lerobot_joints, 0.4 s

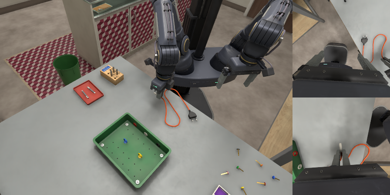R joints 39 7 27 108 -26 64 134, 369 -350 847, -1 -1 -100, -71 71 0, 7. L joints -45 41 -3 64 -13 89 45, 439 -79 968, 0 0 -100, 0 -100 0, 110. Torso joints 353. Camera 870 -523 1462, -62 14 -77, 14 99 6
{"right_j1.pos": 38.9, "right_j2.pos": 6.7, "right_j3.pos": 26.6, "right_j4.pos": 108.3, "right_j5.pos": -26.0, "right_j6.pos": 64.0, "right_j7.pos": 133.8, "right_grip.pos": 6, "left_j1.pos": -45.4, "left_j2.pos": 40.9, "left_j3.pos": -3.0, "left_j4.pos": 64.2, "left_j5.pos": -12.6, "left_j6.pos": 89.0, "left_j7.pos": 44.6, "left_grip.pos": 100, "t1.pos": 352.8}

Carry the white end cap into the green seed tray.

{"right_j1.pos": 41.7, "right_j2.pos": 13.6, "right_j3.pos": 32.6, "right_j4.pos": 94.9, "right_j5.pos": -30.6, "right_j6.pos": 73.1, "right_j7.pos": 116.4, "right_grip.pos": 6, "left_j1.pos": -45.4, "left_j2.pos": 40.9, "left_j3.pos": -3.0, "left_j4.pos": 64.1, "left_j5.pos": -12.6, "left_j6.pos": 89.0, "left_j7.pos": 44.6, "left_grip.pos": 100, "t1.pos": 352.7}
